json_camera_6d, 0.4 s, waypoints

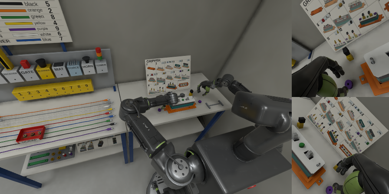R 439 -33 1029, -6 69 72, -54 -63 56, 28, tips 16 26 124, 24 68 125, 6 69 125, -10 41 65, -21 40 59. L 111 69 993, -8 68 73, 44 68 -59, 29, tips 15 -25 125, 23 -69 126, 6 -69 125, -10 -40 66, -21 -39 60. Base. Camera 815, 7 -69 -72
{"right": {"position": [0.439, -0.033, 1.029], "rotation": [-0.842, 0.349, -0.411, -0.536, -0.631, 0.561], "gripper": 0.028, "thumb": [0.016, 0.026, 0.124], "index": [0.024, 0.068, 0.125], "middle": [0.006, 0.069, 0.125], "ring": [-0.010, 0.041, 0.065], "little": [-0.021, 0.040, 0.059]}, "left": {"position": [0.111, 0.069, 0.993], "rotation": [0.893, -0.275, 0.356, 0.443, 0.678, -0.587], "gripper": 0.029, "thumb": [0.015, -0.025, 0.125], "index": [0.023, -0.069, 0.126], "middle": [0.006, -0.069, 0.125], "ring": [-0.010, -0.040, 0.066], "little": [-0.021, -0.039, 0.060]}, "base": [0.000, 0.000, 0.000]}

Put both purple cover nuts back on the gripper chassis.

{"right": {"position": [0.467, -0.002, 1.074], "rotation": [-0.809, 0.389, -0.440, -0.585, -0.605, 0.541], "gripper": 0.028, "thumb": [0.015, 0.025, 0.124], "index": [0.023, 0.069, 0.126], "middle": [0.006, 0.069, 0.125], "ring": [-0.010, 0.041, 0.066], "little": [-0.021, 0.039, 0.060]}, "left": {"position": [0.111, 0.074, 0.998], "rotation": [0.893, -0.277, 0.355, 0.443, 0.679, -0.586], "gripper": 0.030, "thumb": [0.015, -0.024, 0.125], "index": [0.023, -0.068, 0.125], "middle": [0.006, -0.069, 0.125], "ring": [-0.010, -0.040, 0.067], "little": [-0.021, -0.039, 0.059]}, "base": [0.000, 0.000, 0.000]}
